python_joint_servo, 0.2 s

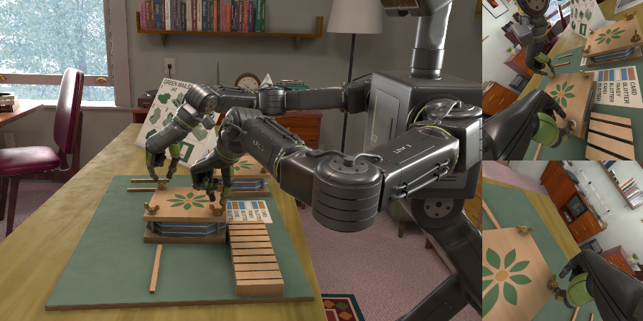R joints 80 24 -74 78 55 -70 27, 631 -82 119, 6 -13 -99, 91 42 0, 10, tips 15 29 125, 16 64 125, 7 43 73, -10 40 66, -21 39 60. L joints 80 42 -78 109 74 -62 24, 482 68 120, -5 -5 -100, -71 70 0, 8, tips 16 -30 124, 15 -64 125, 6 -43 72, -10 -40 65, -22 -40 58. Torso joints 400. Base. Camera 447 991 508, -2 -95 -31, -100 1 2
right.servo_j([1.394, 0.420, -1.291, 1.367, 0.956, -1.214, 0.467])
right.gripper.move(0.010)
right.move_thumb(0.015, 0.029, 0.125)
right.move_index(0.016, 0.064, 0.125)
right.move_middle(0.007, 0.043, 0.073)
right.move_ring(-0.010, 0.040, 0.066)
right.move_little(-0.021, 0.039, 0.060)
left.servo_j([1.402, 0.734, -1.364, 1.894, 1.296, -1.074, 0.418])
left.gripper.move(0.008)
left.move_thumb(0.016, -0.030, 0.124)
left.move_index(0.015, -0.064, 0.125)
left.move_middle(0.006, -0.043, 0.072)
left.move_ring(-0.010, -0.040, 0.065)
left.move_little(-0.022, -0.040, 0.058)
torso.move(0.400)
base.move(0.000, 0.000, 0.000)

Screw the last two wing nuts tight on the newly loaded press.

right.servo_j([1.380, 0.458, -1.263, 1.334, 1.164, -1.094, -0.047])
right.move_index(0.015, 0.064, 0.125)
right.move_middle(0.006, 0.043, 0.074)
right.move_ring(-0.010, 0.040, 0.065)
right.move_little(-0.021, 0.039, 0.059)
left.servo_j([1.375, 0.734, -1.354, 1.996, 1.050, -1.188, 0.997])
left.move_thumb(0.015, -0.030, 0.124)
left.move_index(0.015, -0.063, 0.125)
left.move_middle(0.007, -0.043, 0.074)
left.move_ring(-0.010, -0.041, 0.066)
